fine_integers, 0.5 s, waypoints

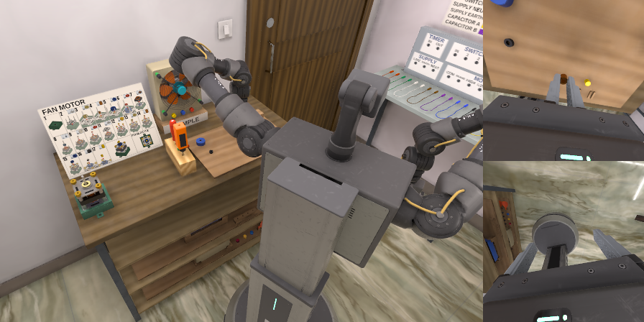R 342 -180 914, 0 0 -100, 0 -100 0, 110. L 330 515 924, 1 -1 -100, 94 -34 1, 14. Base. Camera -587 -133 1762, 61 42 -67, 58 -81 2
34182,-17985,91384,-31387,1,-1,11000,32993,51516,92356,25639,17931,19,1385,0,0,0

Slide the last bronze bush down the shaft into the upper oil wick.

34173,-17982,91394,-31391,2,-17,11000,21691,67965,96027,25711,18006,23,703,9,-7,-3
